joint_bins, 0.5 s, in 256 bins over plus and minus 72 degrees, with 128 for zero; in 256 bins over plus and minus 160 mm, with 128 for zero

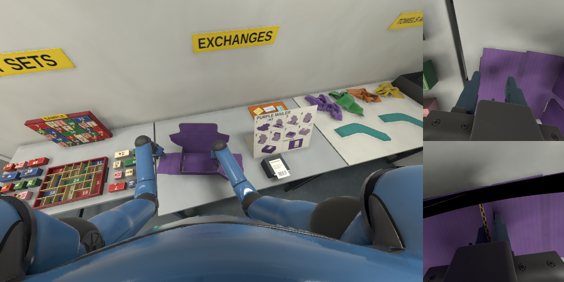R joints -20 11 79 -3 -83 25, 506 -78 17, 14 -1 -99, -9 -100 0, 7. L joints 13 15 79 7 -88 -18, 539 296 44, 13 -10 -99, -10 -99 9, 42. Torso joints 760. Base. Camera 96 -5 873, 55 -4 -84, -7 -100 0

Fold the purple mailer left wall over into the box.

128 128 127 128 129 128 1 129 130 127 124 118 128 115 128 128 128 128
